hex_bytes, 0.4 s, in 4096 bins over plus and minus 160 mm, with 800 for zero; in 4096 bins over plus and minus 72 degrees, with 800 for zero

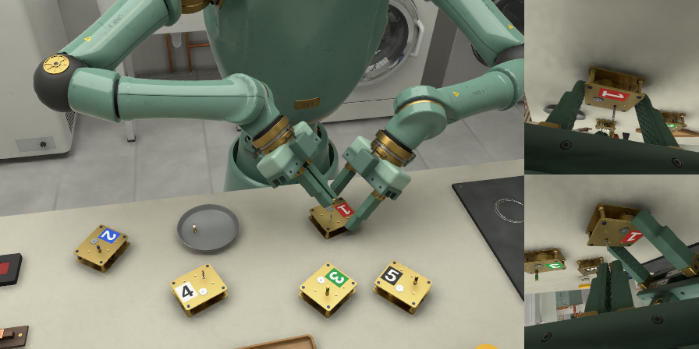R 107 608 613, 65 67 -37, 50 0 87, 3. L 138 654 627, -56 77 -30, 46 -1 -89, 60. Camera 1478, 0 67 74, 100 0 0

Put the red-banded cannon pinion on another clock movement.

8298088197FE7E77F6FFF80080080080080080080D
